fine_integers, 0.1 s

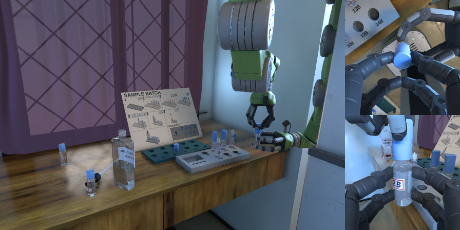R 295 -124 851, 34 94 0, 94 -34 0, 19, tips 19 -17 146, 18 18 145, -18 17 146, -18 -17 146. L 283 -110 925, -1 0 -100, -57 -82 0, 16, tips 19 15 145, 18 -17 146, -18 -5 141, -18 4 141. Base. Camera -347 646 1206, 85 -47 -25, -48 -88 1
29544,-12435,85101,-14607,-10236,-14656,1890,1872,-1685,14604,1842,1804,14545,-1842,1747,14575,-1842,-1743,14588,28311,-11039,92491,-29975,9392,104,1617,1920,1532,14518,1842,-1686,14565,-1842,-539,14103,-1842,393,14054,0,0,0

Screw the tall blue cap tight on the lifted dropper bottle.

29552,-12495,85079,-14604,-10204,-14643,442,1856,1734,12551,1842,-2753,11490,-1842,-2900,11404,-1842,2870,11417,29001,-10465,92554,-26591,16632,-9,149,1880,-1514,12659,1842,2713,11530,-1842,2560,11807,-1842,-2651,11877,5,-7,0
